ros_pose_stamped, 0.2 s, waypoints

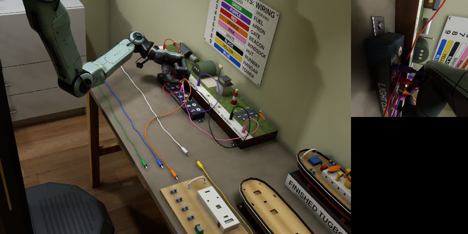R 614 29 61, 6 -89 -44, 100 4 7, 0, tips 22 40 128, 25 63 131, 8 53 76, -13 51 68. Base. Camera -91 -1141 916, 41 69 -60, 89 -44 10
pose: {position: {x: 0.6139, y: 0.0287, z: 0.0613}, orientation: {x: 0.604, y: 0.598, z: -0.343, w: 0.400}}
gripper: {position: 0.0000}
thumb: {thumb_x: 0.0219, thumb_y: 0.0397, thumb_z: 0.1279}
index: {index_x: 0.0254, index_y: 0.0625, index_z: 0.1314}
middle: {middle_x: 0.0083, middle_y: 0.0534, middle_z: 0.0763}
ring: {ring_x: -0.0133, ring_y: 0.0508, ring_z: 0.0675}
base: {forward: 0.0000, left: 0.0000, turn_left: 0.000}

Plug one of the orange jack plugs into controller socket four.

pose: {position: {x: 0.6144, y: 0.0297, z: 0.0577}, orientation: {x: 0.604, y: 0.598, z: -0.343, w: 0.400}}
thumb: {thumb_x: 0.0243, thumb_y: 0.0574, thumb_z: 0.1192}
index: {index_x: 0.0289, index_y: 0.0445, index_z: 0.1189}
middle: {middle_x: 0.0083, middle_y: 0.0529, middle_z: 0.0766}
ring: {ring_x: -0.0133, ring_y: 0.0508, ring_z: 0.0674}
